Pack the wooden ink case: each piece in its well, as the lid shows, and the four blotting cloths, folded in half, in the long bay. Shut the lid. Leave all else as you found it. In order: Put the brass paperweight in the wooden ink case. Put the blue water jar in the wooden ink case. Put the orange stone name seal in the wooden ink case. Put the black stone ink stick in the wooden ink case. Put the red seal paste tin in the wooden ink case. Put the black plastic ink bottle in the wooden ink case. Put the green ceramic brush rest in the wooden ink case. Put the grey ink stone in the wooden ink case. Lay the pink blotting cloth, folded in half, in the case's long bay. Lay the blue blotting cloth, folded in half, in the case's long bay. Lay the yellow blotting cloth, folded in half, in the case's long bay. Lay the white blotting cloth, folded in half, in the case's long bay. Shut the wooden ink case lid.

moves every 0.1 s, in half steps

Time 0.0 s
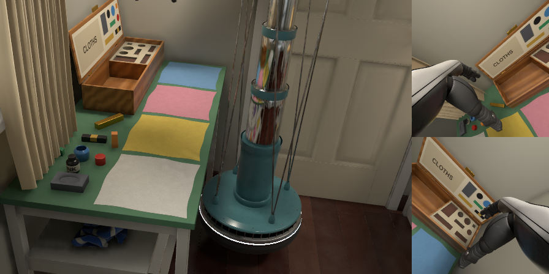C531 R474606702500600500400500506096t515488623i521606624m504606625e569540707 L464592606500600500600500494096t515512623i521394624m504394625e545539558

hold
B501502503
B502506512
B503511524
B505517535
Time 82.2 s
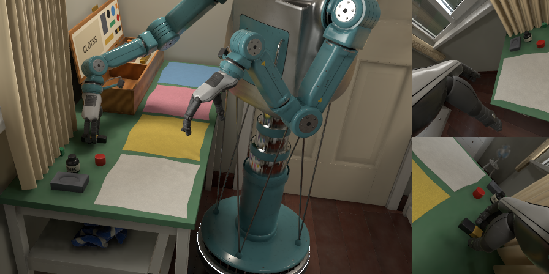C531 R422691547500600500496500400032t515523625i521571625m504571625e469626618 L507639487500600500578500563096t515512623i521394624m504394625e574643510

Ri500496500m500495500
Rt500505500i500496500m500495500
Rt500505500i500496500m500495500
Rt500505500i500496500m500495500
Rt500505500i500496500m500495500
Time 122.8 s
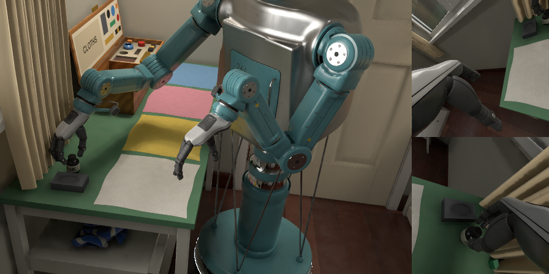C531 R415683504500600500429500430037t515521624i521573626m504573626e466648584 L503657465500600500578500563096t515512623i521394624m504394625e568662494

hold
Rt500506500i500493500m500494500
hold
Ri500493500
Rt500504500i500493500m500494500
Rt500504500i500493500m500494500
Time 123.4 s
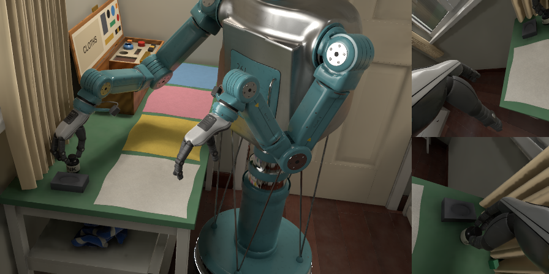C531 R415683504500600500429500430022t515527624i521564626m504565626e466648584 L503657465500600500578500563096t515512623i521394624m504394625e568662494

Rt500504500i500493500m500494500
Rt500502500i500493500m500494500
Rt500499500i500498499m500494500
Rm500494500
Rt501504499i500495498m501499499
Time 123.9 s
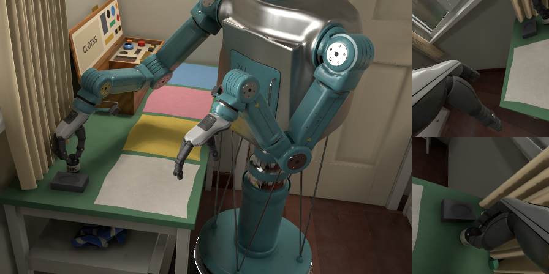C531 R415683504500600500429500430018t515526625i521560626m503558626e466648584 L503657465500600500578500563096t515512623i521394624m504394625e568662494

Rt501513497i500490498m501498498
Rt502520494i500486496m501496497
Rt501518495i499488496
hold
hold
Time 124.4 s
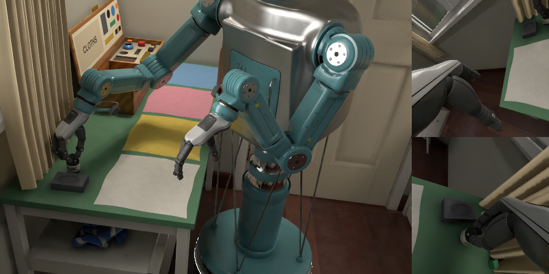C531 R415683504500600500429500430015t514528624i521558626m504558625e466648584 L503657465500600500578500563096t515512623i521394624m504394625e568662494

Rt502517495
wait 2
R502490502
R505476505
R507456507
R509442509
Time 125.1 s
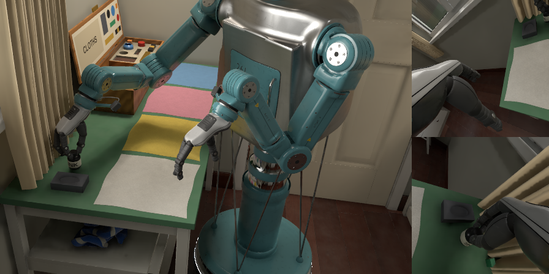C531 R416678505500600500429500430015t514528624i521558626m504558625e466647585 L503657465500600500578500563096t515512623i521394624m504394625e568662494

R510430514t503519495i499487496m500494498
R511424518t504521494i499486495
R514428528500502500500t504523493i499484494m500493497
R512440540500506500500
R509458556500512498500
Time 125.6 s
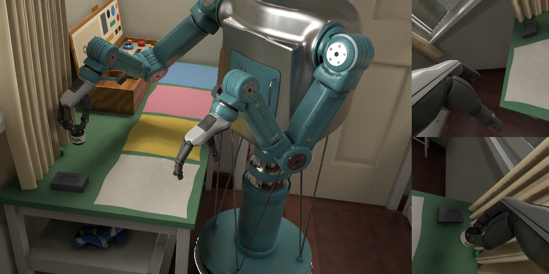C531 R419660512499600500428499431014t515529624i521558626m504558625e462644589 L503657465500600500578500563096t515512623i521394624m504394625e568662494

R507474570502518498500
R506486580502520498500
R505492584500520500500
R507494586500520500500
R507494586502520500500
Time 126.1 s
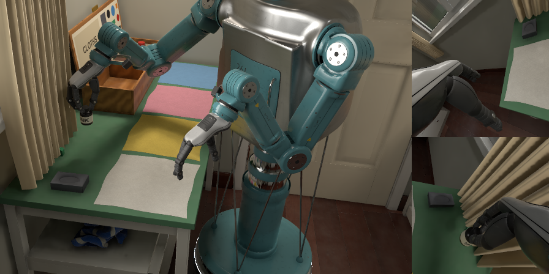C531 R420656532500600500417499445014t515529624i521558626m504558625e465645604 L503657465500600500578500563096t515512623i521394624m504394625e568662494

R505492586502520500500
R504492588500520498500
R504492588500520498500
R507494586502520500500
R507494586502520500500
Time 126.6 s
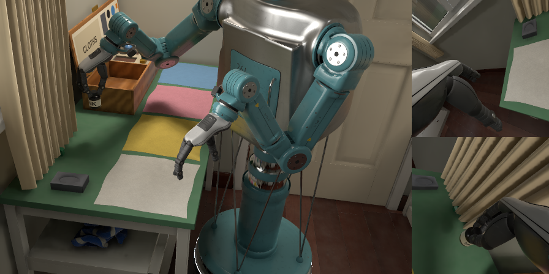C531 R422654555500600500408500461014t515529624i521558626m504558625e472644621 L503657465500600500578500563096t515512623i521394624m504394625e568662494

R507494586502520500500
R505494586500520500500
R504492588500520500500
R504494588502520498500
R507494586502520498500
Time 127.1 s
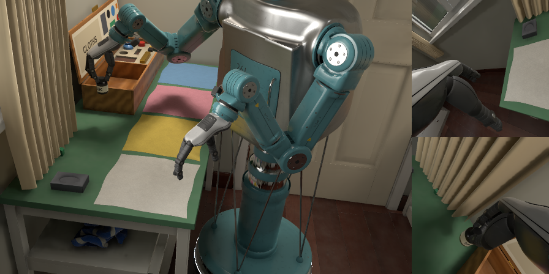C531 R423653578500600500402500478014t515529624i521558626m504558625e484643633 L503657465500600500578500563096t515512623i521394624m504394625e568662494

R507496586502522500500
R506496588502526500500
R504498588500528500500
R505500586500528500500
R505500586502530498500
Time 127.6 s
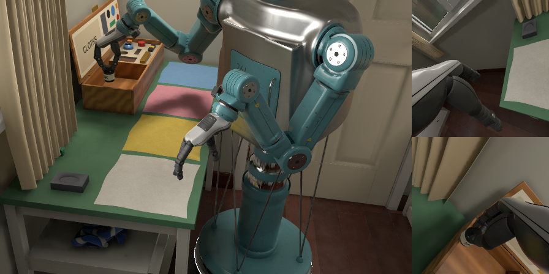C531 R424652601500600499400500501014t515529624i521558626m504558625e496645638 L503657465500600500578500563096t515512623i521394624m504394625e568662494

R504500588502530498500
R504500588502530500500
R504500588502530500500
R505500586500530500500
R505500586500530500500
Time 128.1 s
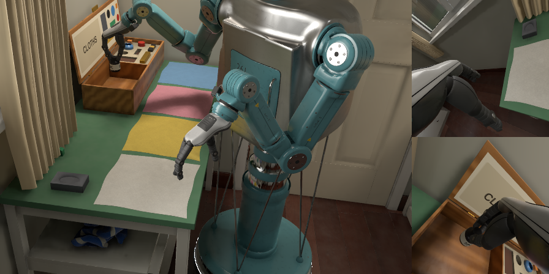C531 R425652624500600500404500528014t515529624i521558626m504558625e504646639 L503657465500600500578500563096t515512623i521394624m504394625e568662494

R504498588502528500500
R506498588502528500500
R507500586502530500500
R505500586502530500500
R503500585500530500500
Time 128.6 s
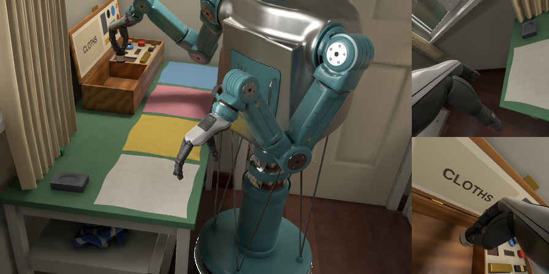C531 R426652645500600500413500550014t515529624i521558626m504558625e507645641 L503657465500600500578500563096t515512623i521394624m504394625e568662494

R503498587500530500500e500486514
R503500587502530500500
R501500587502530500500
R499500587502532500500
R497502587502532500500
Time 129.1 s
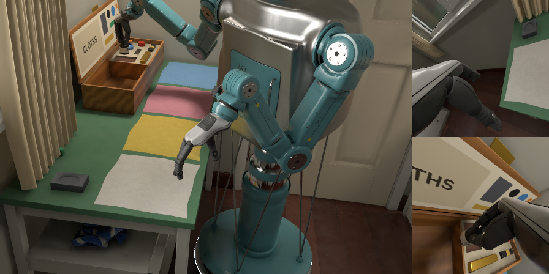C531 R426652671500600500432500574014t515529624i521558626m504558625e505641644 L503657465500600500578500563096t515512623i521394624m504394625e568662494

R497502587502532500500
R497504587500532500500
R493506584502532500500
R490514577502528500500
R488524561502516500500
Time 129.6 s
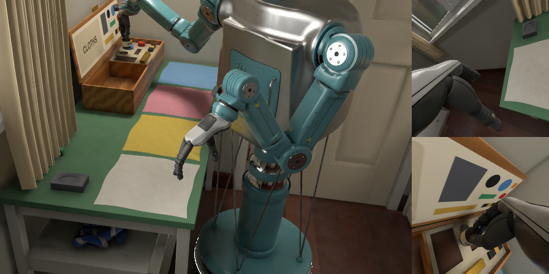C531 R425654693500600500456501590014t515529624i521558626m504558625e497636647 L503657465500600500578500563096t515512623i521394624m504394625e568662494

R487532543502506500500
R490528525
R492520515
hold
hold
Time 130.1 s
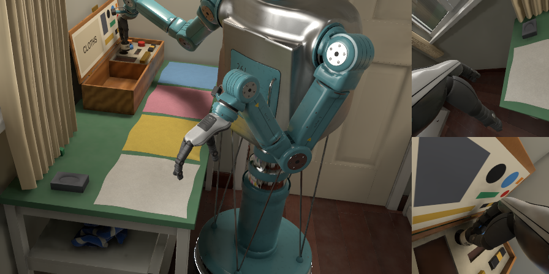C531 R423660700500600500458500591014t515529624i521558626m504558625e495635647 L503657465500600500578500563096t515512623i521394624m504394625e568662494

hold
R500500500
hold
R498502500500500502500
R496504499499500504500
R496508499499500504500
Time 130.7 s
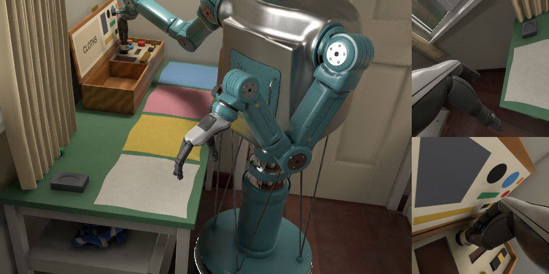C531 R422661700499600500458499591014t515529624i521558626m504558625e495635646 L503657465500600500578500563096t515512623i521394624m504394625e568662494

R496508499501500504500
R496508499501500504500
R496508499
R498510500500500502500
R500512500
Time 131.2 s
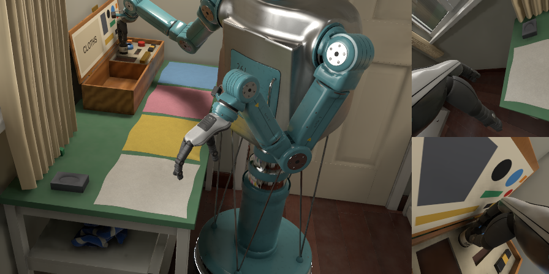C531 R421663700496600501458498591014t515529624i521558626m504558625e496637645 L503657465500600500578500563096t515512623i521394624m504394625e568662494

R500510500
R500510500
R500510500
R500512500
R500512500
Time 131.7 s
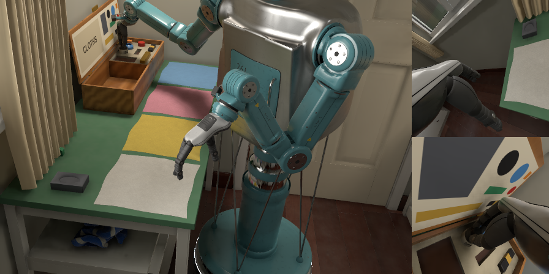C531 R421666700496600501458498591014t515529624i521558626m504558625e496638645 L503657465500600500578500563096t515512623i521394624m504394625e568662494

R500510500
R500510500
R500512500
R500512500
R500510500e504500503
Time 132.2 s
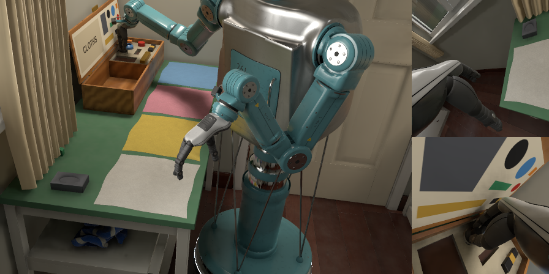C531 R421669700496600501458498591014t515529624i521558626m504558625e496639644 L503657465500600500578500563096t515512623i521394624m504394625e568662494

R500510500e504500503
R500510500e502500500
R498510500
R500510500
R500508500
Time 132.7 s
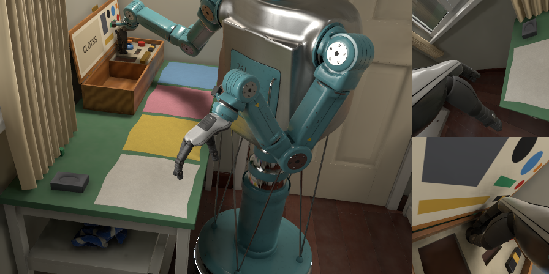C531 R421672700496600501458498591014t515529624i521558626m504558625e497639644 L503657465500600500578500563096t515512623i521394624m504394625e568662494

R500504500
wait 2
Rt501512497i499491497m500497499
Rt500501500i500499500m500499500
Rt500499500i500501500m500501500
Rt500499500i500502500m500502500
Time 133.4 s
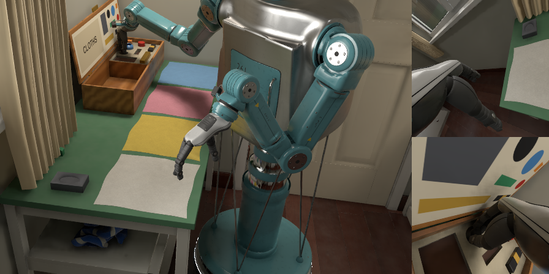C531 R421672700496600501458498591017t515527625i521560627m504559626e497639644 L503657465500600500578500563096t515512623i521394624m504394625e568662494

Rt500499500i500502500m500503500
Rt500498500i500503500m500503500
Rt500495500i500509499m500507500
Rt500496500i500507499
Rt500499500i500504499
Rt500503500
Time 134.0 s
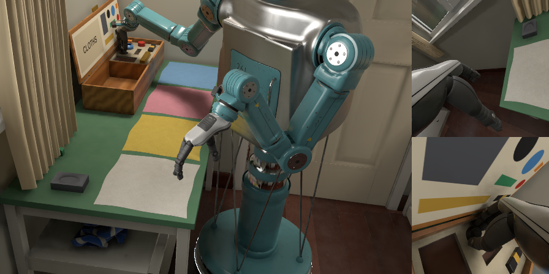C531 R421672700496600501458498591028t515524625i521567626m504567626e497639644 L503657465500600500578500563096t515512623i521394624m504394625e568662494

hold
Rt500503500
R500498500
R500492500
R500484500
R500476498
R505470495
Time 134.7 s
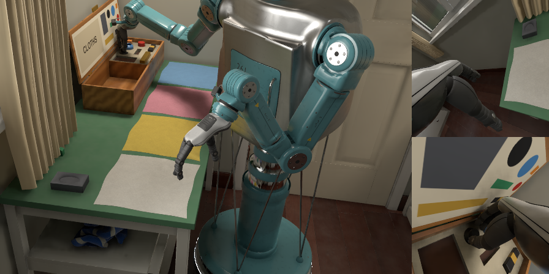C531 R421669699496600501458498591026t515526625i521567625m504567626e497638644 L503657465500600500578500563096t515512623i521394624m504394625e568662494

R509466491
R516466486
R519466483
R519470483
R516474486
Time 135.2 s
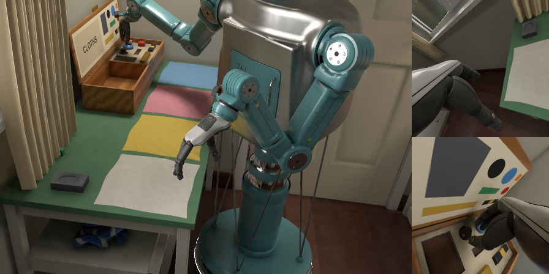C531 R424661696496600501458497591026t515526625i521567625m504567626e500639645 L503657465500600500578500563096t515512623i521394624m504394625e568662494

R514482490
R507488493
R505492495
R500496498
hold
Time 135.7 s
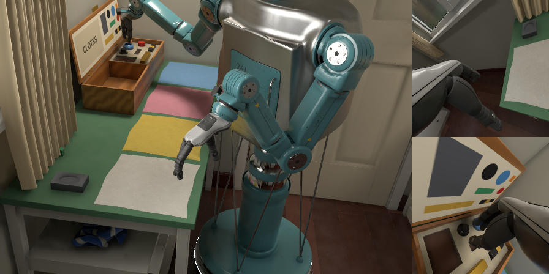C531 R427657694496600501458498591026t515526625i521567625m504567626e501639645 L503657465500600500578500563096t515512623i521394624m504394625e568662494

hold
hold
R502500490500496500500t500498500i500501500m501502500
R501498480500490500500t500493500i500506500m501507500
R501496466500482498500
R501496454500474498500
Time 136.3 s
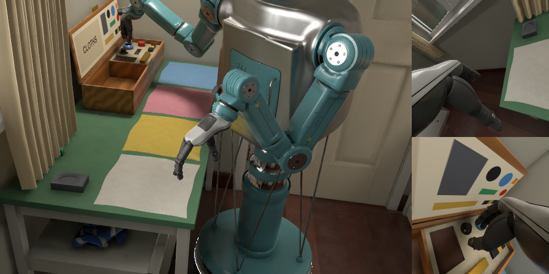C531 R427657690496600501452498588035t515522625i521572626m504572626e502640644 L503657465500600500578500563096t515512623i521394624m504394625e568662494

R501496441500468498500
R500494433500464498500
R501494429498462498500e527506498
R501494429498462498500
R501494429498462498500
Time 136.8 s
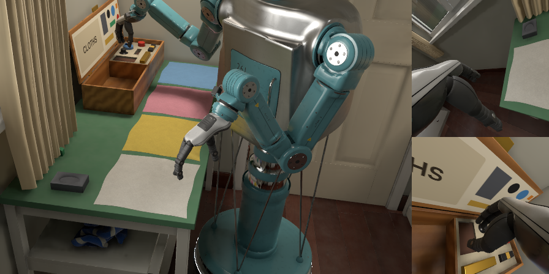C531 R427655673498600500426498568039t515520625i521573626m504574626e509643643 L503657465500600500578500563096t515512623i521394624m504394625e568662494

R501494427500462498500
R501492429500462498500
R501494429498462498500
R501496427498462498500
R500498425500462498500
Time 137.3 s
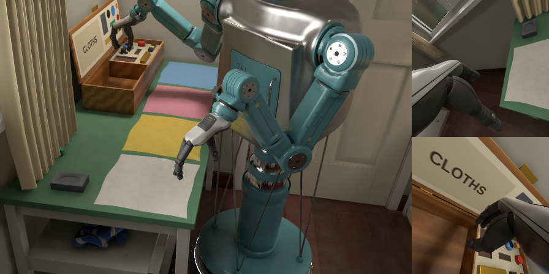C531 R428654654499600500408499539039t515520625i521573626m505574626e512644642 L503657465500600500578500563096t515512623i521394624m504394625e568662494

R498500423502462500500
R496502420504462501500
R497504418504462501500
R497504417504462501500
R497504417504462503500
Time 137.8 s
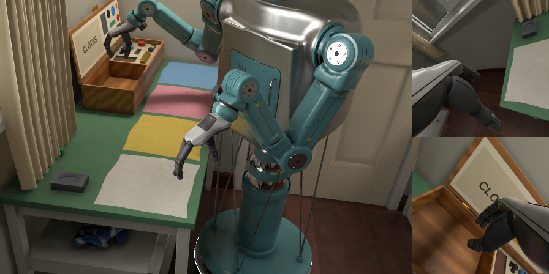C531 R427654633498600504400498505039t515520625i521573626m505574626e513644642 L503657465500600500578500563096t515512623i521394624m504394625e568662494

R495504416504462503500
R495506418504462501500
R495506418504462501500
R497504418504464503500
R497504417504464503500
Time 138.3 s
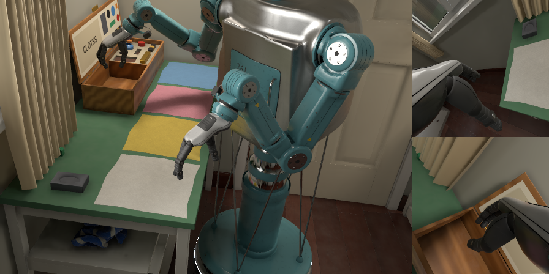C531 R426656611495600508404497471039t515520625i521573626m504574626e508644642 L503657465500600500578500563096t515512623i521394624m504394625e568662494

R497506417504462501500
R495504416504462501500
R497504418504462503500
R497504418504462503500
R497506417504462501500
